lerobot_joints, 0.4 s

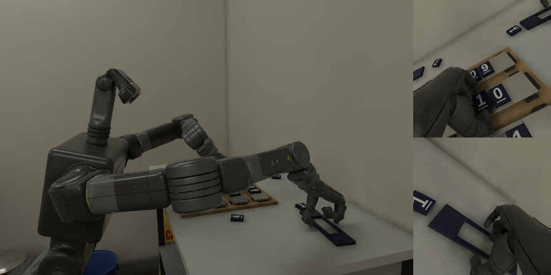R joints 120 35 -105 76 81 -58 42, 703 -195 8, 0 0 -100, 100 8 0, 38, tips 15 11 114, 15 83 114, 7 43 74, -10 40 66, -22 39 59. L joints 117 35 -90 124 65 -86 103, 494 58 21, 4 -20 -98, -99 -17 0, 19, tips 17 -23 107, 17 -69 108, 6 -45 62, -10 -42 57, -22 -42 51. Torso joints 134. Base. Camera 330 -958 404, 8 98 -19, 100 -9 -3
{"right_j1.pos": 120.3, "right_j2.pos": 34.7, "right_j3.pos": -105.2, "right_j4.pos": 75.8, "right_j5.pos": 80.7, "right_j6.pos": -58.0, "right_j7.pos": 41.5, "right_grip.pos": 39, "right_thumb_x.pos": 15.1, "right_thumb_y.pos": 10.5, "right_thumb_z.pos": 113.6, "right_index_x.pos": 15.0, "right_index_y.pos": 83.0, "right_index_z.pos": 114.1, "right_middle_x.pos": 6.5, "right_middle_y.pos": 43.4, "right_middle_z.pos": 73.9, "right_ring_x.pos": -9.9, "right_ring_y.pos": 40.1, "right_ring_z.pos": 66.0, "right_little_x.pos": -21.8, "right_little_y.pos": 38.9, "right_little_z.pos": 59.2, "left_j1.pos": 117.2, "left_j2.pos": 35.3, "left_j3.pos": -89.5, "left_j4.pos": 123.6, "left_j5.pos": 64.9, "left_j6.pos": -86.2, "left_j7.pos": 103.2, "left_grip.pos": 20, "left_thumb_x.pos": 17.1, "left_thumb_y.pos": -23.0, "left_thumb_z.pos": 106.6, "left_index_x.pos": 16.9, "left_index_y.pos": -69.4, "left_index_z.pos": 107.7, "left_middle_x.pos": 6.3, "left_middle_y.pos": -44.6, "left_middle_z.pos": 62.5, "left_ring_x.pos": -10.4, "left_ring_y.pos": -42.3, "left_ring_z.pos": 56.5, "left_little_x.pos": -21.9, "left_little_y.pos": -41.9, "left_little_z.pos": 51.1, "t1.pos": 134.3, "forward.pos": 0.0, "left.pos": 0.0, "turn_left.pos": 0.0}

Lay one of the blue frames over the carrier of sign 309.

{"right_j1.pos": 121.0, "right_j2.pos": 34.5, "right_j3.pos": -107.5, "right_j4.pos": 75.9, "right_j5.pos": 81.5, "right_j6.pos": -56.2, "right_j7.pos": 42.1, "right_grip.pos": 39, "right_thumb_x.pos": 14.1, "right_thumb_y.pos": 9.7, "right_thumb_z.pos": 113.9, "right_index_x.pos": 15.1, "right_index_y.pos": 82.9, "right_index_z.pos": 114.1, "right_middle_x.pos": 6.5, "right_middle_y.pos": 43.4, "right_middle_z.pos": 74.0, "right_ring_x.pos": -10.0, "right_ring_y.pos": 40.1, "right_ring_z.pos": 66.1, "right_little_x.pos": -21.6, "right_little_y.pos": 38.9, "right_little_z.pos": 59.2, "left_j1.pos": 116.7, "left_j2.pos": 35.3, "left_j3.pos": -89.9, "left_j4.pos": 123.7, "left_j5.pos": 64.1, "left_j6.pos": -86.0, "left_j7.pos": 103.5, "left_grip.pos": 4, "left_thumb_x.pos": 17.5, "left_thumb_y.pos": -33.6, "left_thumb_z.pos": 102.9, "left_index_x.pos": 19.2, "left_index_y.pos": -58.4, "left_index_z.pos": 102.9, "left_middle_x.pos": 6.3, "left_middle_y.pos": -44.7, "left_middle_z.pos": 62.4, "left_ring_x.pos": -10.6, "left_ring_y.pos": -42.4, "left_ring_z.pos": 56.4, "left_little_x.pos": -21.2, "left_little_y.pos": -41.1, "left_little_z.pos": 51.6, "t1.pos": 133.9, "forward.pos": -0.1, "left.pos": 0.1, "turn_left.pos": 0.0}
